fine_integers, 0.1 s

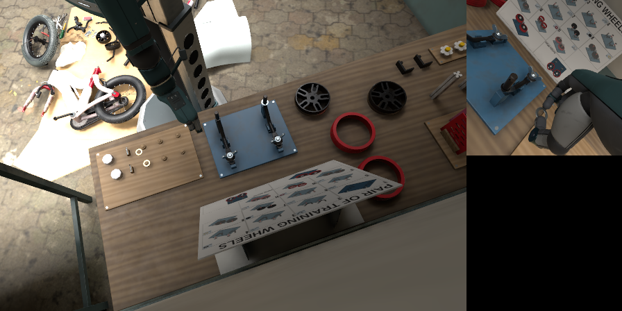R 204 408 96, -4 1 -100, 42 91 0, 8, tips 18 30 106, 18 62 108, 6 44 64. Base. Camera 417 752 825, -25 -25 -94, -55 83 -7
20364,40751,9628,-6670,-30285,-89,806,1772,3027,10636,1784,6222,10777,610,4445,6366,0,0,0

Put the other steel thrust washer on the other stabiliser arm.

16392,43800,11012,-5194,-30485,-89,0,1741,3378,10436,1920,5686,10476,609,4450,6328,-1,0,-2
